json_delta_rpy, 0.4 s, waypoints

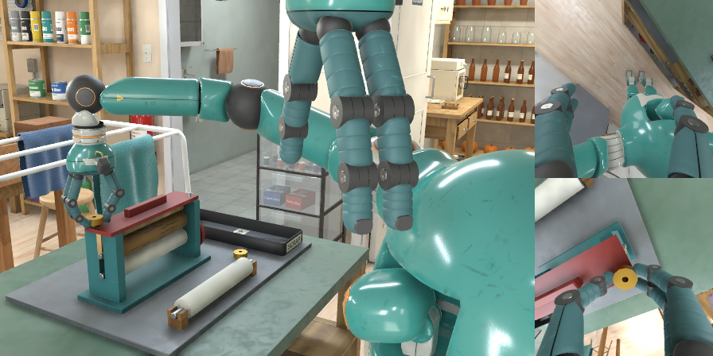R 489 -548 1049, 0 0 -100, 93 37 0, 25, tips 0 -21 146, 12 21 147, -12 21 147. L 317 195 1325, 0 0 -100, 0 -100 0, 126, tips 0 75 145, 12 -74 147, -12 -74 147. Base. Camera 449 521 1416, -26 -93 -27, -96 27 1

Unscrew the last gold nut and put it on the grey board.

{"right": {"position": {"x": 1.5, "y": -0.7, "z": 0.5}, "rotation": {"roll": 0.0, "pitch": 0.1, "yaw": 44.0}, "grip": 0.07, "thumb": {"thumb_x": 0.0, "thumb_y": 34.9, "thumb_z": -19.5}, "index": {"index_x": 0.0, "index_y": -25.6, "index_z": -11.6}, "middle": {"middle_x": 0.0, "middle_y": -26.7, "middle_z": -11.7}}, "left": {"position": {"x": -0.1, "y": 0.1, "z": 0.1}}, "base": {"forward": 0.3, "left": 0.4, "turn_left": 0.0}}
